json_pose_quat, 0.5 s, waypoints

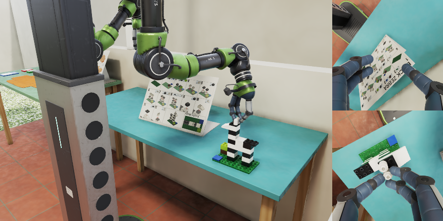R 362 -367 188, -1 9 -100, 34 94 8, 3, tips 0 -13 145, 12 12 147, -12 2 144. L 433 269 410, 0 0 -100, 79 61 0, 50, tips 0 34 145, 12 -33 146, -12 -33 146. Base. Camera -518 -814 581, 68 64 -35, 68 -73 -2
{"right": {"position": [0.362, -0.367, 0.188], "rotation": [0.014, -0.173, -0.984, -0.044], "gripper": 0.003, "thumb": [0.000, -0.013, 0.145], "index": [0.012, 0.012, 0.147], "middle": [-0.012, 0.002, 0.144]}, "left": {"position": [0.433, 0.269, 0.410], "rotation": [0.001, -0.441, -0.898, 0.002], "gripper": 0.050, "thumb": [0.000, 0.034, 0.145], "index": [0.012, -0.033, 0.146], "middle": [-0.012, -0.033, 0.146]}, "base": [0.000, 0.000, 0.000]}

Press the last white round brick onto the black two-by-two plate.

{"right": {"position": [0.362, -0.367, 0.195], "gripper": 0.011, "thumb": [0.000, -0.018, 0.144], "index": [0.012, 0.016, 0.147], "middle": [-0.012, 0.007, 0.144]}, "left": {"position": [0.433, 0.268, 0.410], "thumb": [0.000, 0.034, 0.146]}}
